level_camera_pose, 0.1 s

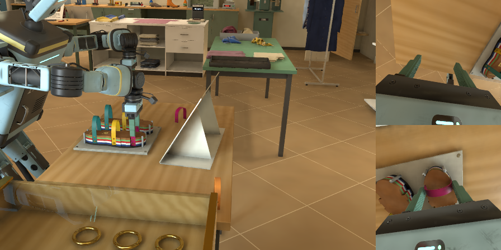R -203 564 1421, 1 100 -1, -9 -1 -100, 67. L -279 478 1854, 1 100 -1, -10 -1 -99, 81. Base. Camera 636, 1 35 93, 100 -2 0
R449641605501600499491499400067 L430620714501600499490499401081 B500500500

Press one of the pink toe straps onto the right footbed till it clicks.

R449643605500600500491500400055 L430620713
